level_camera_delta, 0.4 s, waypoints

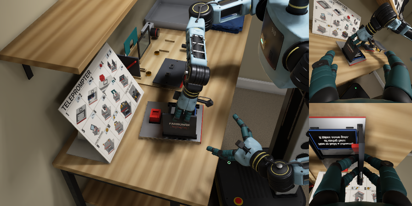R 49 900 843, -27 96 2, -15 -3 -99, 1, tips 18 -7 130, 19 9 130, -19 9 131, -19 -8 130. L 187 809 673, -51 20 83, 66 -53 53, 112, tips 19 66 131, 19 -66 131, -19 -66 131, -19 66 131. Base. Camera 1024, -4 69 72, 100 5 0

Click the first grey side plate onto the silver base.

R500498500501500499499t500528482i500461468m500459466r500539468 L496500500500500500500t500500500r500500500 B500500500
